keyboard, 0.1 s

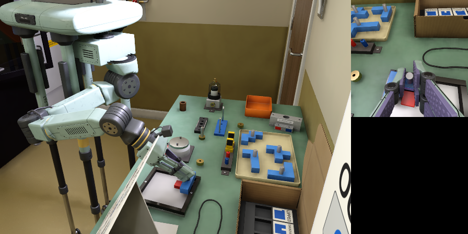R 24 527 676, 76 65 -7, -17 8 -98, 12. Base. Camera 596, -1 46 89, 100 1 0

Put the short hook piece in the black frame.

> r2 k1 j1 x12
